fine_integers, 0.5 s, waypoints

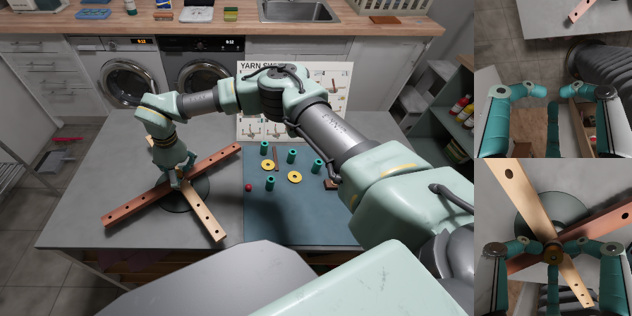R 535 -27 71, -1 0 -100, -70 -72 1, 36, tips 0 -26 132, 23 13 133, -23 13 132. L 382 320 294, 0 0 -100, 3 -100 0, 22, tips 0 19 133, 17 -10 133, -16 -10 133. Base. Head -24 50. Camera 97 -29 632, 59 -26 -77, -40 -92 0
53498,-2741,7077,29087,-11773,-93,3615,0,-2594,13241,2267,1275,13252,-2273,1316,13231,38171,31955,29415,31369,399,-6,2228,0,1887,13276,1701,-966,13276,-1641,-953,13292,0,0,0,-4126,8708

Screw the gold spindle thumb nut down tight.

53478,-2753,6898,29097,-11778,-82,2804,0,-2194,13241,1867,1075,13252,-1873,1116,13232,38171,31959,29414,31369,398,-6,2237,0,1941,13313,1690,-950,13274,-1627,-1012,13324,16,3,5,-4126,8708
